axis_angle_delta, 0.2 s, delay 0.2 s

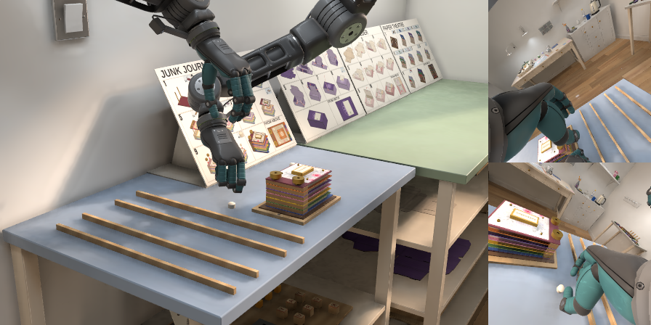R 230 62 38, -1 0 -100, -97 25 1, 13, tips 17 27 106, 17 67 107, 6 43 74, -10 40 67. L 158 130 233, 0 1 -100, 96 27 0, 33, tips 15 -23 124, 24 -71 125, 6 -71 125, -10 -40 66. Base. Camera -704 787 496, 74 -60 -32, -63 -78 0

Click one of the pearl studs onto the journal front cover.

right position: 0.0 0.0 -1.9; gripper: 1.3; thumb: 0.0 0.0 -0.1; index: 0.0 0.0 0.0; middle: 0.0 0.0 0.0; ring: 0.0 0.1 0.0
left position: 0.0 0.0 0.0; rotation: -0.94 -0.32 0.13 0.1; gripper: 3.3; thumb: 0.1 0.0 0.0; index: 0.0 0.0 0.0; middle: 0.0 0.0 -0.1; ring: 0.0 0.0 -0.1
base: 0.0 0.0 0.0
